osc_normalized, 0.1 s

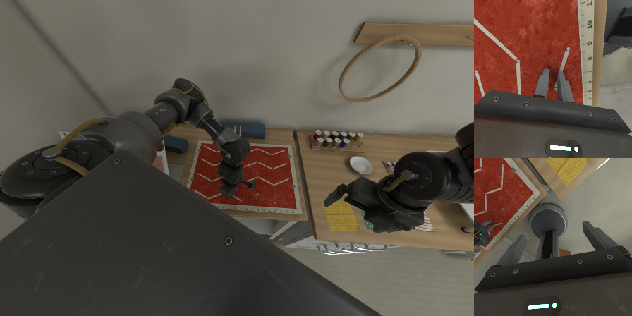R 354 -155 1108, 0 0 -100, 0 -100 0, 110. L 336 200 826, 2 -1 -100, -100 -2 -2, 16. Base. Head 32 56. Camera 110 37 1520, 47 30 -83, 53 -85 0

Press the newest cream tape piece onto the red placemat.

[0.000, 0.000, 0.000, 0.000, 0.000, 0.000, -1.00, 0.000, 0.007, 0.022, 0.000, 0.000, 0.000, 0.71, 0.000, 0.000, 0.000, 0.000, 0.000]
